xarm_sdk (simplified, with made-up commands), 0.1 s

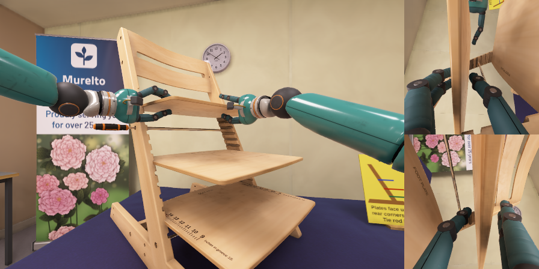R 787 -118 450, 90 43 1, -1 -1 100, 52, tips 0 -8 153, 12 62 153, -12 60 154. L 717 84 449, 65 -76 0, 1 1 -100, 24, tips 0 4 152, 12 -38 147, -12 -38 147. Base. Head -3 0. Camera 198 -4 374, 100 -5 0, -5 -100 0
right.set_servo_cartesian([786.8, -117.6, 450.1, 89.3, -0.5, 115.6])
right.set_gripper_position(352)
right.move_thumb(0.0, -8.5, 152.6)
right.move_index(11.5, 61.9, 153.1)
right.move_middle(-11.5, 59.8, 153.7)
left.set_servo_cartesian([716.5, 84.1, 448.6, -89.9, 0.6, -139.8])
left.set_gripper_position(165)
left.move_thumb(0.0, 3.6, 152.2)
left.move_index(11.5, -38.2, 146.9)
left.move_middle(-11.5, -37.7, 146.9)
base.move(0.0, 0.0, 0.0)
head.move(-2.8, 0.0)

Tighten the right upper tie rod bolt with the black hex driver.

right.set_servo_cartesian([762.2, -129.4, 451.1, 89.3, -0.4, 115.6])
right.set_gripper_position(381)
right.move_thumb(0.0, -7.9, 152.8)
right.move_index(11.5, 71.9, 149.1)
right.move_middle(-11.5, 69.8, 149.7)
left.set_servo_cartesian([701.4, 101.9, 449.7, -89.9, 0.7, -139.8])
left.set_gripper_position(163)
left.move_index(11.5, -37.8, 146.9)
left.move_middle(-11.5, -37.3, 146.8)
base.move(0.1, 0.0, 0.0)
